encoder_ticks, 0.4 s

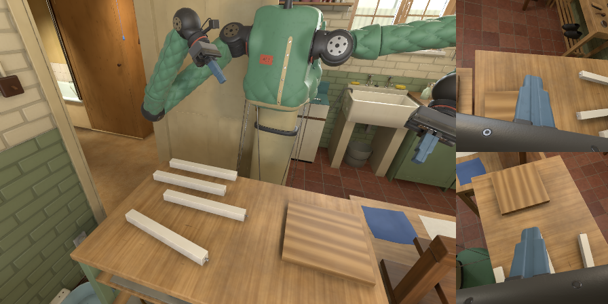R joints 46 31 -24 134 -96 96 -15, 580 -66 521, 15 69 -71, 98 -4 18, 0. L joints 17 105 -30 129 69 -24 -133, 644 493 421, 72 -26 -64, -16 -96 22, 0. Torso joints 927. Camera 1242 252 700, -78 -34 -53, -41 91 3
2572,2406,1778,3572,951,3145,1876,0,2245,3242,1709,3520,2829,1776,539,0,927

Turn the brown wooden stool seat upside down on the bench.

2585,2382,1604,3548,899,3155,1731,0,2179,3244,1636,3501,2846,1787,506,0,926
